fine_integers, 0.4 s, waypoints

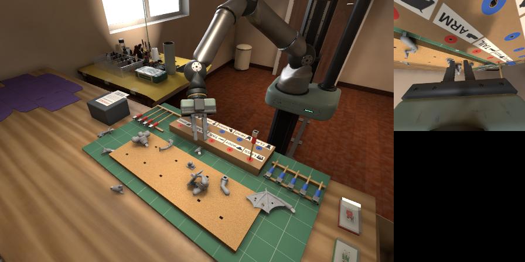R 691 -138 72, 56 47 -68, -65 76 -2, 20. Base. Camera 1122 138 491, -66 -44 -61, -56 83 0
69103,-13764,7182,-8308,21962,3310,1986,0,0,0

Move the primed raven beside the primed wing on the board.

71405,-12266,3016,-9019,24046,1967,1986,-17,1,-4
